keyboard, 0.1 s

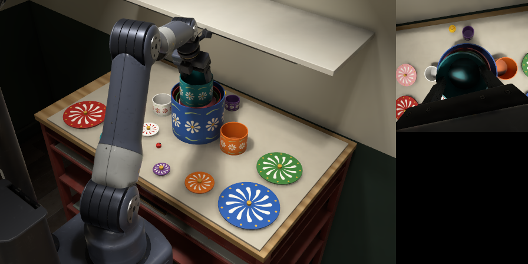R -3 823 1271, 16 94 31, 89 0 -46, 82. Base. Camera 1038, 0 64 77, 100 0 0

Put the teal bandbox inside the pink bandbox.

> d2 f8 s1 z3
